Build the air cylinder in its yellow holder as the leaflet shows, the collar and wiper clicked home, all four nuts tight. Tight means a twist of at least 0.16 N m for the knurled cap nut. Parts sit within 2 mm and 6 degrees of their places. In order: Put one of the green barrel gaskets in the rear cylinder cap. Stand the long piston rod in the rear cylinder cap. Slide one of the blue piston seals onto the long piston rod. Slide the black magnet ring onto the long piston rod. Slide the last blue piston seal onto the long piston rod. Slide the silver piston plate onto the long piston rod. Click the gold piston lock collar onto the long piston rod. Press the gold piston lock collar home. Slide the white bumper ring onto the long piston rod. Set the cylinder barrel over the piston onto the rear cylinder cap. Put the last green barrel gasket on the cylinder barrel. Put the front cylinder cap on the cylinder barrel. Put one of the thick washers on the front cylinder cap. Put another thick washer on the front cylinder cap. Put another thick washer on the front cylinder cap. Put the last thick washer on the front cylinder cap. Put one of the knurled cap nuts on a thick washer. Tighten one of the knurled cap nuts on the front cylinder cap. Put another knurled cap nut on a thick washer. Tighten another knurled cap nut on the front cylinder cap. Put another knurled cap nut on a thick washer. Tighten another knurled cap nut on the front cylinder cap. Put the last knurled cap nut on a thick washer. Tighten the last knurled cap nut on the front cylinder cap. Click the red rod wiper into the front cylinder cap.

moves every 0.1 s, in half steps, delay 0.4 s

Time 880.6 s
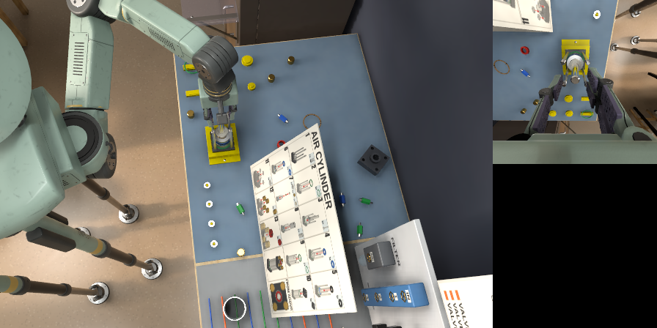C571 R489727362500600500401500485043e419686414

R508520392500498500500e603508464
R507522388500498500500e609510456
R507522388e613520449
R508520392497498500500e600508439
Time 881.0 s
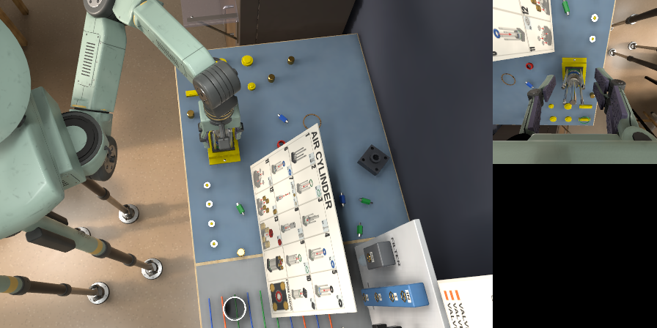C571 R491728342500600500401500485072e438685410

R509520391497496500500e594508430
R509520391e592510422
R508522390e584510415
R508520392499498499500e582520412
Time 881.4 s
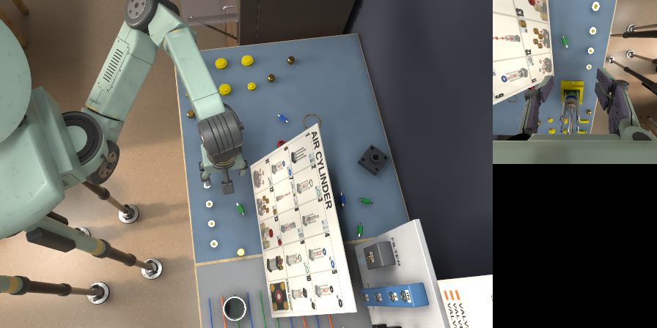C571 R493732319500600501401500483072e460687399

R508520392e573518406
R508522390497498500500e559506404
R509520391499498499500e546500402
R508518392499498499500e550524398
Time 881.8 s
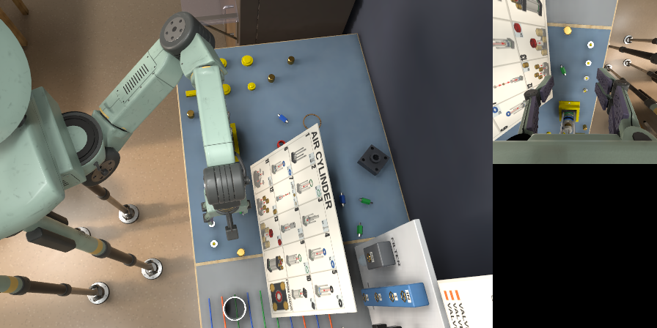C571 R495737294500600501402500481072e479689381

R509520388499498499500e546530394
R509522391e532520397
R508520401499498499500
R507524428
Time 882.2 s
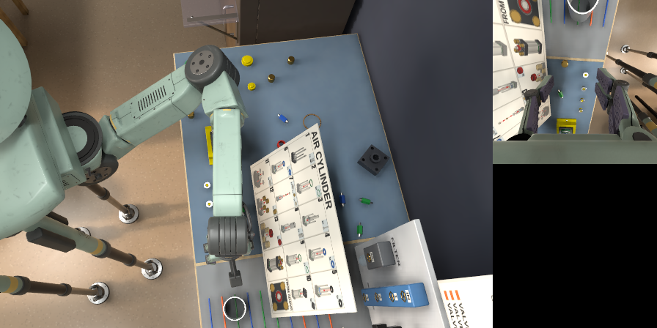C571 R496741273500600501402500480072e491691359

R505530458
R504522482
hold
hold
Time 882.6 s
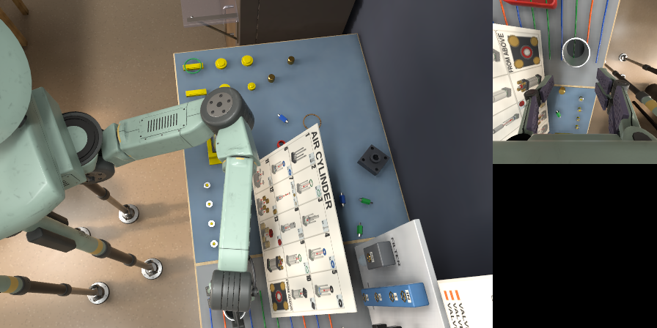C571 R498746250500600501402500478072e496694339

hold
R504520504
R504542507
R503552506
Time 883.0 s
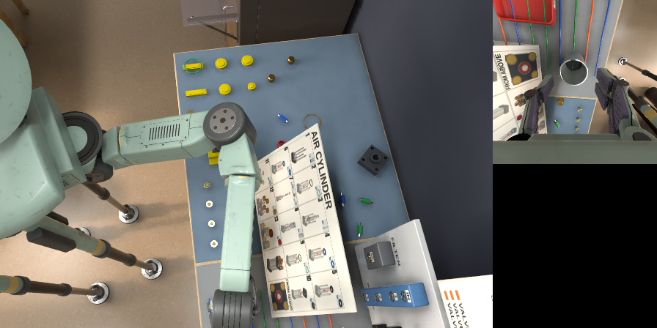C571 R498749248500600501402500478072e496696338

R501546501499498501474
R501528501
R501512501500500500500
R500502500
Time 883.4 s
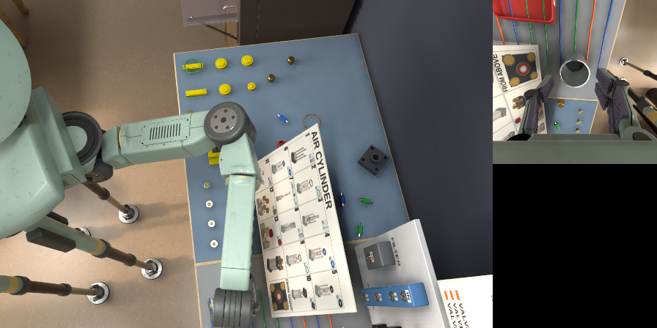C571 R499755249500600500402500478072e497699339

hold
hold
R500490500
R499476504
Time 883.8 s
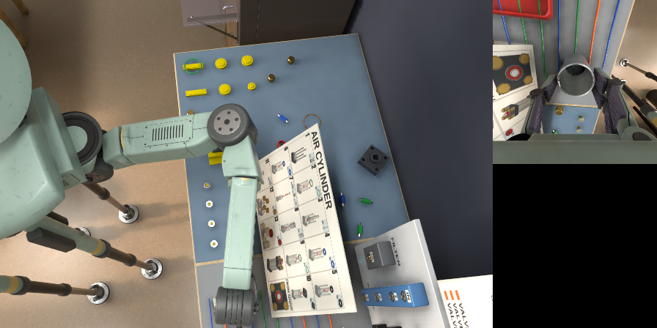C571 R499759249500600500402500478055e498700339

R499458530
R495448559
R495446585
R492454596
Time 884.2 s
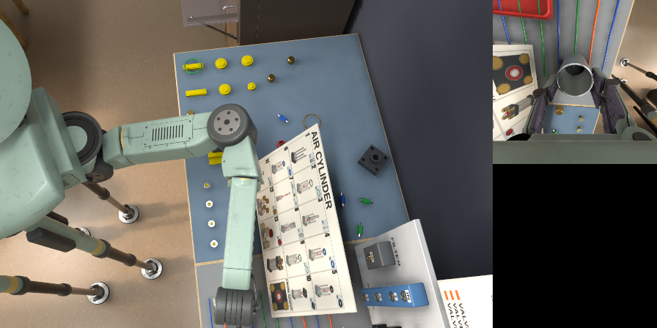C571 R499758249500600500402500478054e497699339

R492458602
R492458602
R492458602e464500591
R492460602
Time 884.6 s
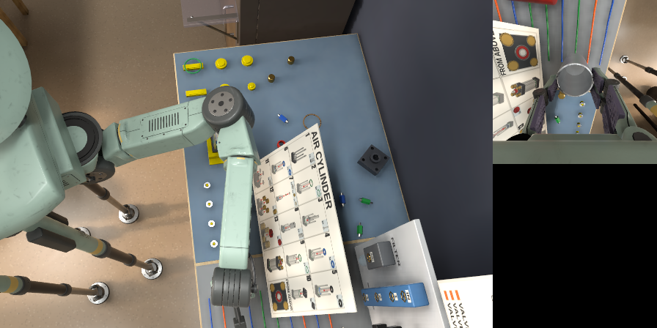C571 R498748262501600499402501478054e493695355

R492460602
R492460602
R492460602
R493460603
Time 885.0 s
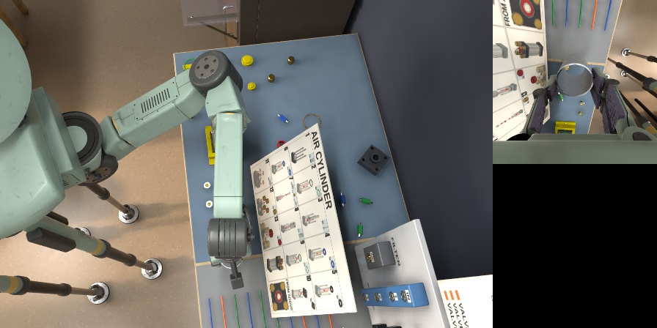C571 R496738286501600499402500478054e485694374

R492460602e423486573
R492458602e418484568
R491456603e410480563
R492458602e411484556
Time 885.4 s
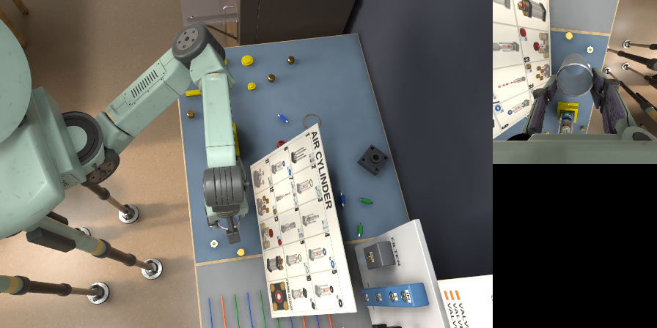C571 R494730307501600499402500478054e473695392

R493458603e403478550
R492458602e407482540
R493458603e405480533
R493460600e414484524
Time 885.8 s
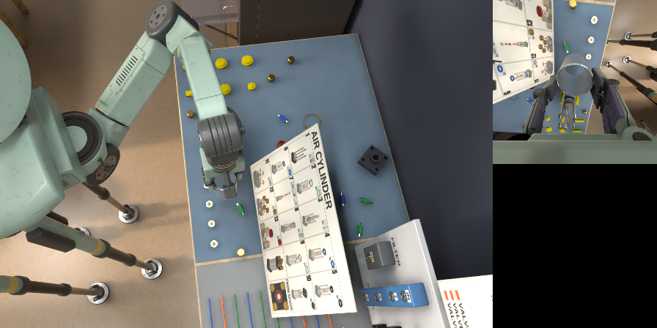C571 R492721329500600500402500478054e455692405

R493460600e415482517
R493468592e425486513
R495496565e451498510
R497522537
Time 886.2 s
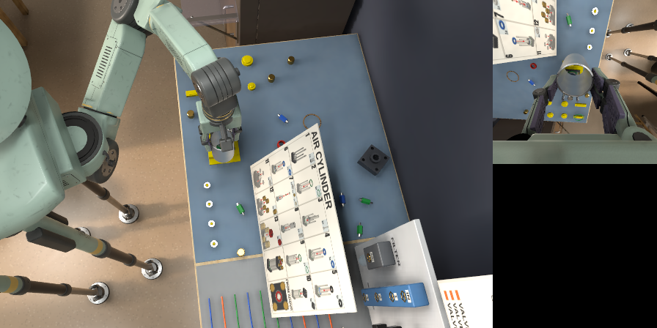C571 R491714347500600500402500478054e436688412

R500524514
hold
hold
hold
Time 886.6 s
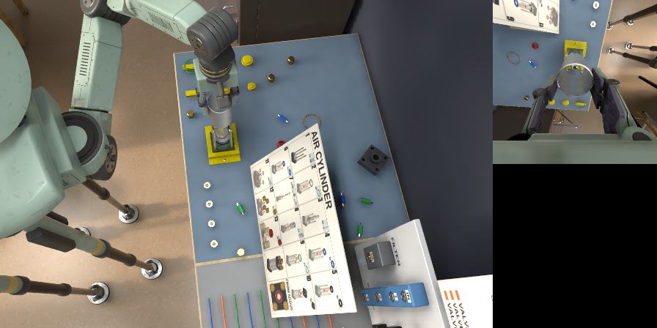C571 R489710364500600500402500478054e424688415

R500502500
R500508500
R499520499e484496501
R500532500e473488499
R500540500e477498503
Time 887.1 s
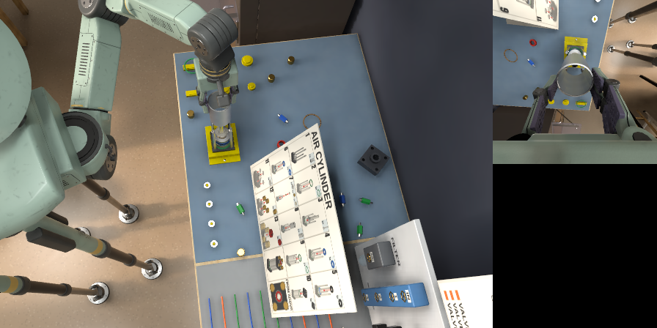C571 R489712365500600500402500478054e424689415

R500544500e489514509
R500552500e494524511
R500560500e494526511
R501566499
